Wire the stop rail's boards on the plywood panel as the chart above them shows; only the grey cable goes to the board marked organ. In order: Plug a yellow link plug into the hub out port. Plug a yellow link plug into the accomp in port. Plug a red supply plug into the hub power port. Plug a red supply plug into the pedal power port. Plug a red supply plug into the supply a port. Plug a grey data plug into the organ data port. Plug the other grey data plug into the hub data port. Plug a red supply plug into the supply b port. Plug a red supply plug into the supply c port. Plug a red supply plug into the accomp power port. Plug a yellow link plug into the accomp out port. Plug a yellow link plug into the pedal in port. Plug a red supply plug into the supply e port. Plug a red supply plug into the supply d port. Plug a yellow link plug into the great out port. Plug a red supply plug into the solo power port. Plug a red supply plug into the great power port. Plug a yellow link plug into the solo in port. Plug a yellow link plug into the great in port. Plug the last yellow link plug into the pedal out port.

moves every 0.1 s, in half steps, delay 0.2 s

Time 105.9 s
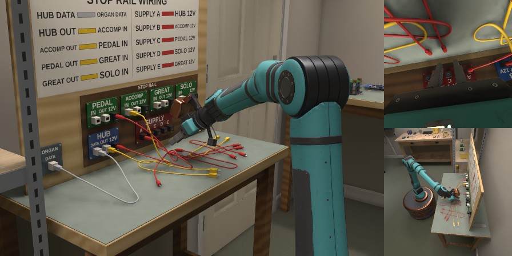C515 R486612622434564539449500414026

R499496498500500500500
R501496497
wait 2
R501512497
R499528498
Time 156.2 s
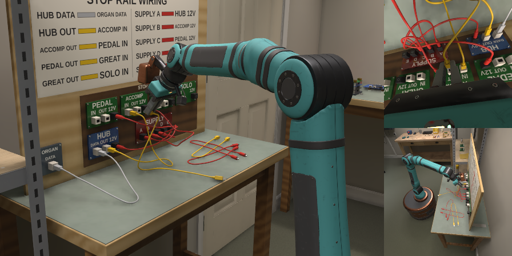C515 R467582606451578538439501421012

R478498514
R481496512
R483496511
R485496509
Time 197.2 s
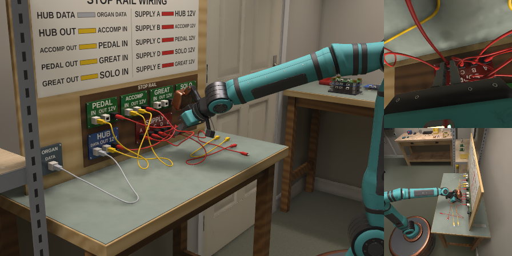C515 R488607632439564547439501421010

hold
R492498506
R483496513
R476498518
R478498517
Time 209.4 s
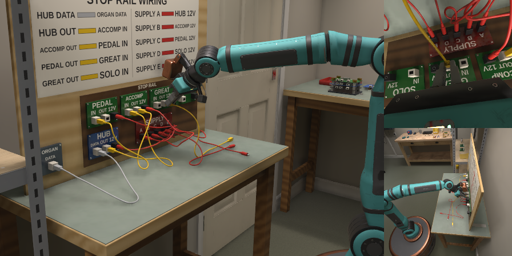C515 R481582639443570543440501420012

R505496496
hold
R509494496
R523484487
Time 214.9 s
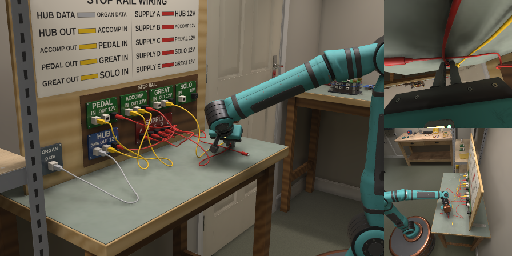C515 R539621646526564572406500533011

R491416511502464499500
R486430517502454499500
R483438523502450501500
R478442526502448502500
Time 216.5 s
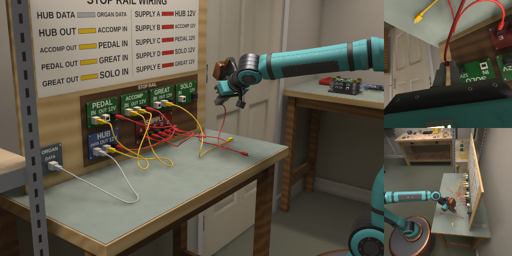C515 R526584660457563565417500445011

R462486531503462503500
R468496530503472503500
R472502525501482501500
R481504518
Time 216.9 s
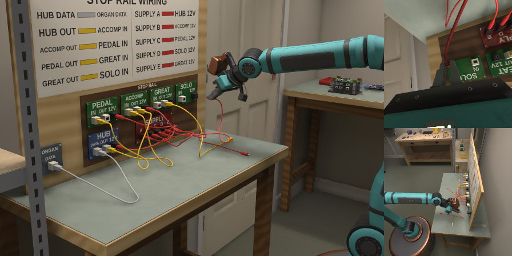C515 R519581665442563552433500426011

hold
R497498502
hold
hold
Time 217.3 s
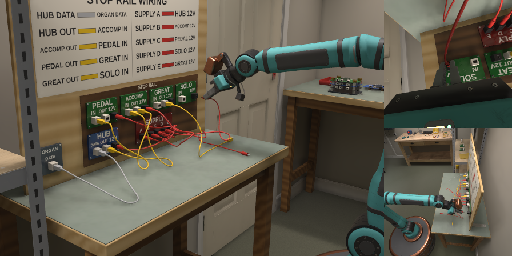C515 R515582669438562548439500421011

hold
R492498506
R484498515
R479500519500498500500
R481500517
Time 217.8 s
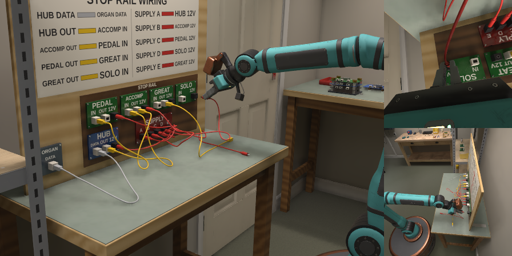C515 R515582669438562548439500421011

R484498512
R487496510
R489496508
R489498508
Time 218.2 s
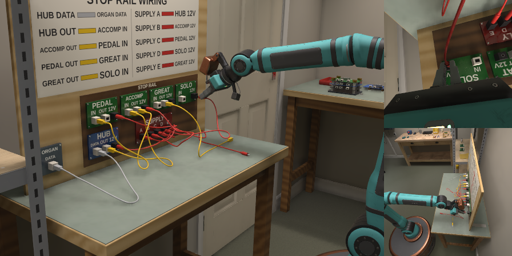C515 R511582672437562547440500420011

R489498508
R489498508501500502500
R487500510
R486500511502500503500
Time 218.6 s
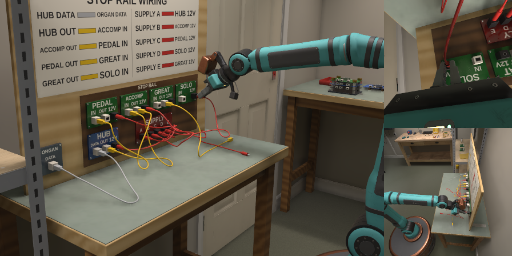C515 R510582673438563547440500420011

R484500512
R487500510504500505500
R489500508
R490500507502500503500
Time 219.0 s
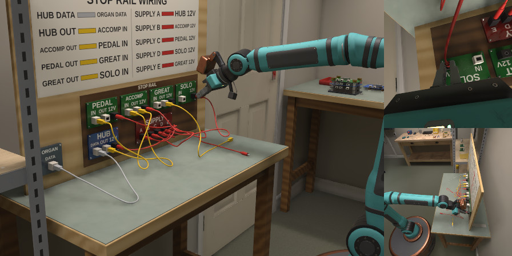C515 R509582674437562547440500420011

R497500502501500502500
R503500498500500500500
hold
R506498498
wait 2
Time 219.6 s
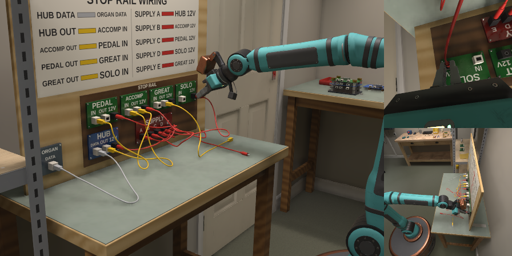C515 R509582674437562547440500420011

hold
R503498498499500498521
hold
R503498498
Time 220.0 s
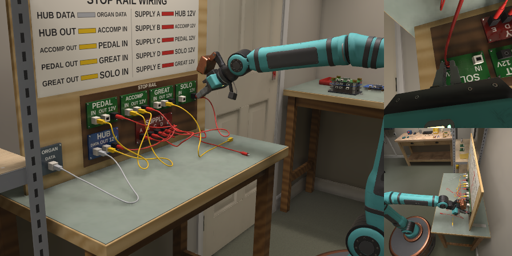C515 R509582674437562547440500420011

hold
R510492493
R523482480500498500500
R536476468500490500500
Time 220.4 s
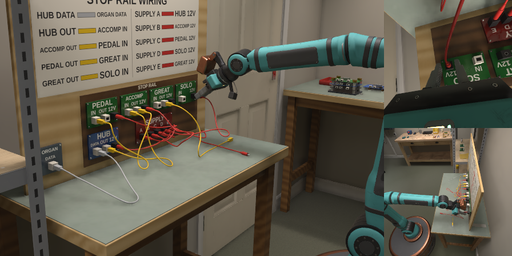C515 R509582673438562547440500420032

R540474460500476500500
R538478457500462500500
R532480458500454500500
R529484459500448500500
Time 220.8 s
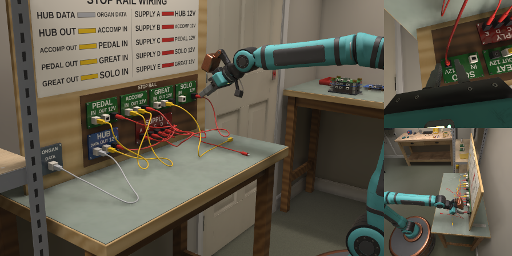C515 R514579669435563543445500416032

R527484458500446500500
R529488456501446502500
R529492457501446502500
R531496456501446502500
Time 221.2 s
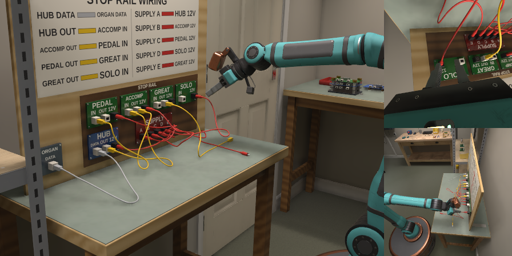C515 R518577663426563524469500405032

R529500455500446500500
R530506455500446500500
R529510454498446500500
R530514456498446500500
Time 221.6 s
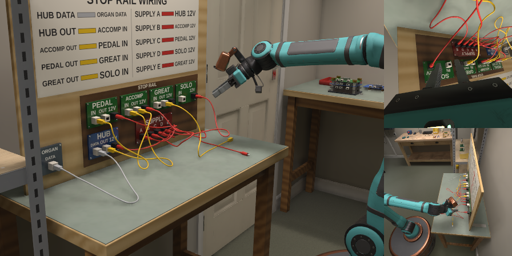C515 R523577656422563503497500400032

R529516456498444500500
R528518458500444498500
R528520457500446498500
R529522459501446498500
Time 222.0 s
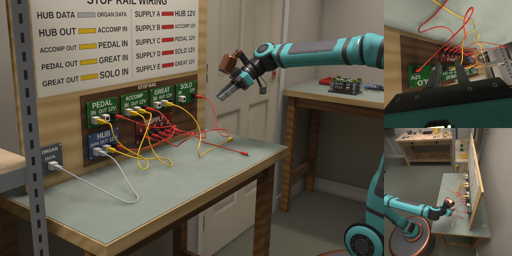C515 R527579650425563480525500403032

R530524460500446500500
R529524461498446499500
R528526461498446499500
R528526461499446497500
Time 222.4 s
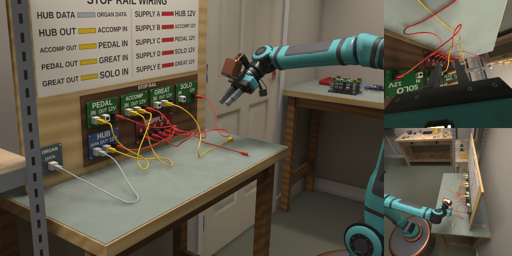C515 R531583643433563460552501414032

R529526462501446498500
R530528463500446497500
R531528463501446499500
R530526464499446498500
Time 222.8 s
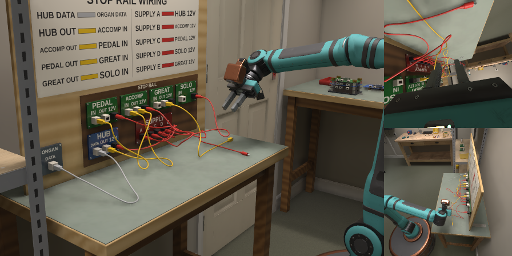C515 R535587638447563443574500432032

R529528466500446500500
R530526465499446498500
R532528467502446499500
R529528467501446497500
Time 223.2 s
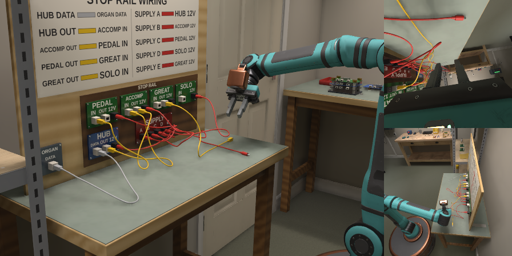C515 R539591632466564431590500456032

R529528468502446499500
R529530471500446500500
R529532471500446500500
R527544474500452500500
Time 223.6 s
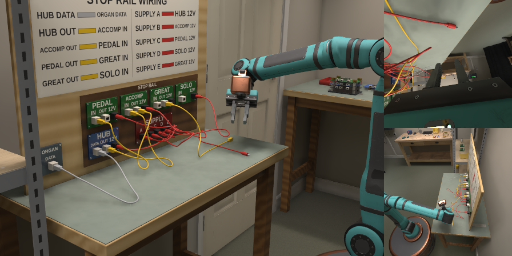C515 R544596628487564425599500483032

R522562474500464498500
R516572480500478498500
R511568487
R507550493
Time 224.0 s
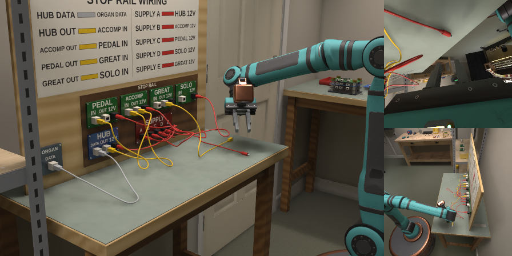C515 R547604624505564423600500507032

R504528496
hold
R502504498
hold
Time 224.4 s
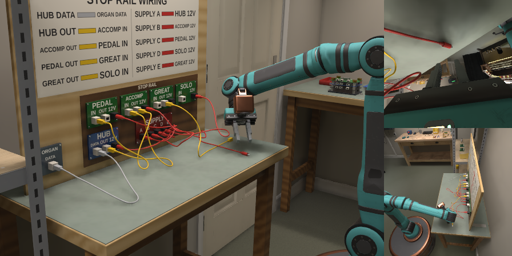C515 R548612623508564424600500510032

hold
hold
R504514500500496500510
R506528501500494500500
R508544503500492500500
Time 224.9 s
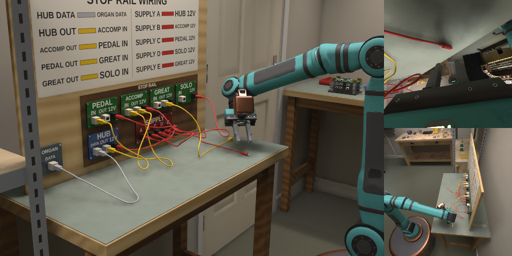C515 R548612623508564424600500510032

R508550503
R506546501500494500500
R504536499
R502520498
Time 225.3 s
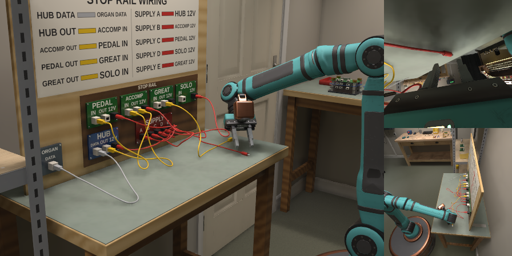C515 R549618623510564424599499513042

hold
hold
hold
hold
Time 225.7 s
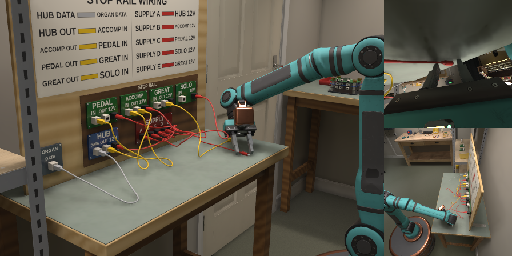C515 R549622623512564424599500515042

R502498498500500500460
R502498498500500500460
R502498498500500500466
hold
hold
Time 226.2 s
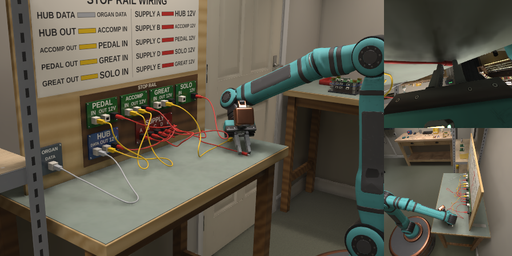C515 R549622623512564424599499515014

hold
R500488498
R501470496
R501446492502506502500
R504422484502512502500
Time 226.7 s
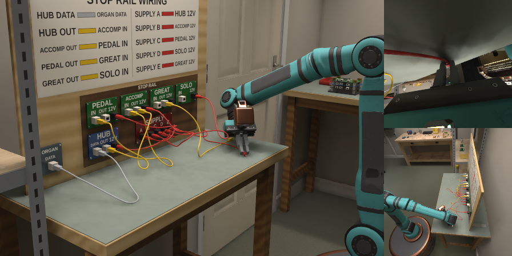C515 R549622623512564424599499515010

R501414478500524502500
R497422475500536500500
R490434479498544500500
R485444483500550500500
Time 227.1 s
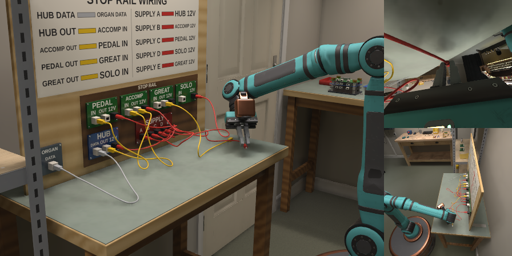C515 R549613622507564424600500510010

R480448486500552500500
R475450488500552500500
R472450490500552500500
R472450492500552502500
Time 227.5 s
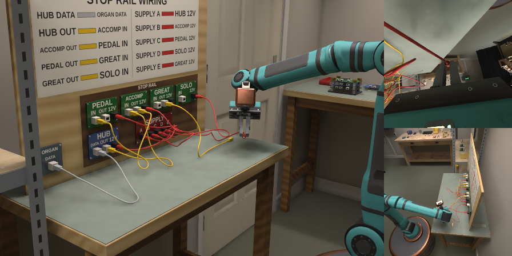C515 R547604619489564424599499485010

R471450494501554502500
R469450497501554502500
R468452497499554503500
R466452500499552503500
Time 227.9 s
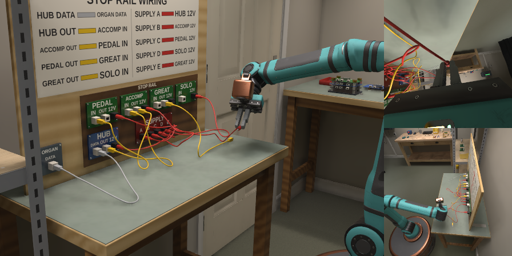C515 R542596618469564430591499459010

R465454501498552501500
R464454502500552500500
R463456506500552500500
R462458507501552501500
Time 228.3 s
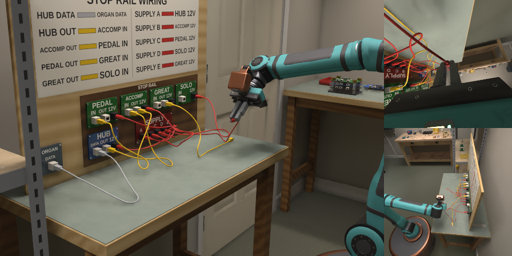C515 R537589618450564441576499435010

R459460510501552501500
R456464511502554501500
R455468513502554501500
R453472517502554501500
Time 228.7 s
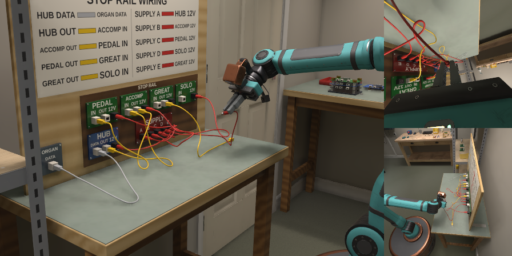C515 R531583619437564457556499417010

R453474520502552501500
R453476520502552501500
R453480523501552503500
R453484524501552502500
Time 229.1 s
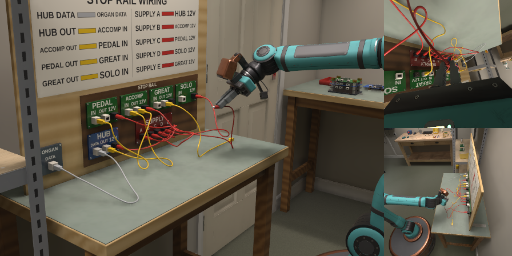C515 R523579621427565477530499405010

R453486525502552502500
R453490526500552500500
R453492527500552502500
R453494528500552502500
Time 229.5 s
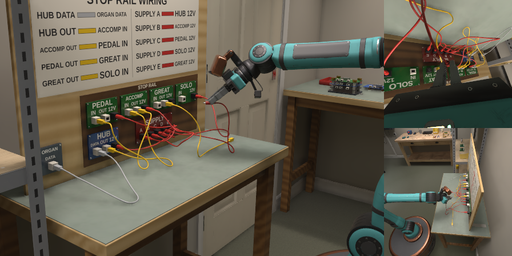C515 R516577625424565498503499400010

R455498529502552502500
R457500530502552502500
R459504531500552502500
R460506532501552502500
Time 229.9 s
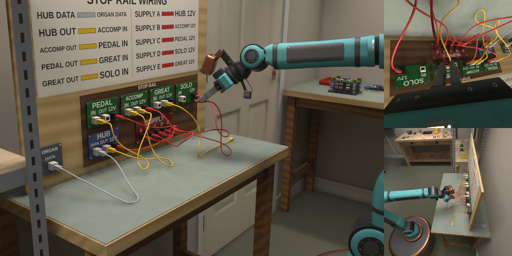C515 R509576630426565518475499403010

R458510535501548502500
R454516538501540502500
R455518538501530502500
R460520533
